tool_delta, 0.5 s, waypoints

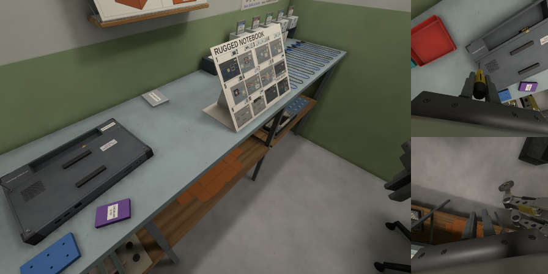R 393 331 161, 0 100 0, -29 0 -96, 13. L -506 288 207, 0 100 0, 99 0 12, 21. Base. Camera 1307, 0 72 69, 100 0 0

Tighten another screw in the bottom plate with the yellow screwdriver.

R500500500 L498502501500500636479 B500500500
